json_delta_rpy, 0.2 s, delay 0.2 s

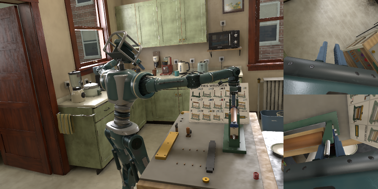R 478 -594 196, 0 0 -100, 86 50 0, 20. L 531 392 386, 63 -16 -76, -25 -97 0, 20. Base. Camera -861 -1367 655, 59 77 -23, 78 -62 -10

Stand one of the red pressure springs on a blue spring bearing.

{"right": {"rotation": {"roll": 0.0, "pitch": -0.1, "yaw": 0.0}, "grip": 0.35}}
